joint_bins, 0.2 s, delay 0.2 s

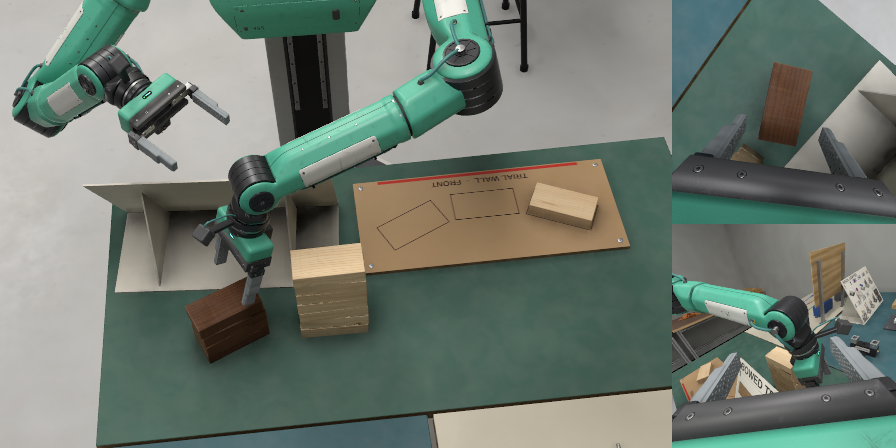R joints 17 42 -6 140 -117 52 5, 507 -165 370, 66 73 -15, 74 -67 -4, 110. L joints 92 6 -103 79 -90 60 14, 634 -129 162, 16 -28 -95, -87 -49 0, 90. Torso joints 670. Base. Camera 1594 70 1516, -62 -1 -79, 5 100 -5

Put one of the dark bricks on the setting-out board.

128 128 128 128 128 128 128 255 128 128 128 128 128 128 128 207 128 128 128 128
